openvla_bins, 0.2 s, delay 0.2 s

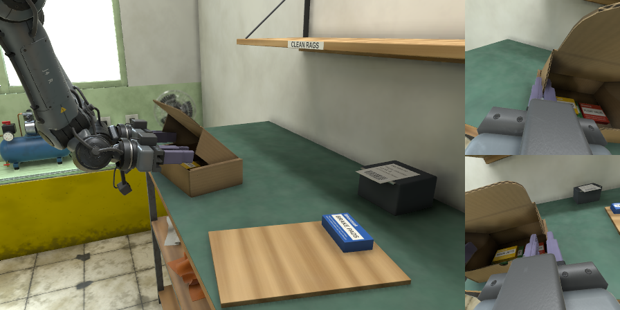R -110 -1 840, 86 0 52, 49 32 -81, 20. L -179 -54 1036, 84 -3 54, 53 26 -81, 6. Base. Camera 378, -1 -95 -32

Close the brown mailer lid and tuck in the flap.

129 109 109 151 137 163 117 128 128 128 128 128 128 0 128 128 128
